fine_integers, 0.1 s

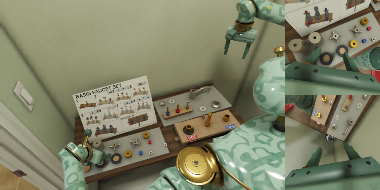R 506 -157 1206, 0 -1 -100, 76 65 0, 70. L 343 555 935, 40 -31 -86, -60 -80 0, 70. Base. Camera -97 381 1675, 71 -9 -70, -23 -97 -10
50627,-15655,120650,13198,28438,-100,7000,34262,55523,93501,27250,-9162,7461,7024,0,0,0

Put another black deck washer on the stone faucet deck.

50565,-15646,120706,13192,28428,-95,7000,33089,58093,92434,27365,-8558,7970,7024,0,3,1
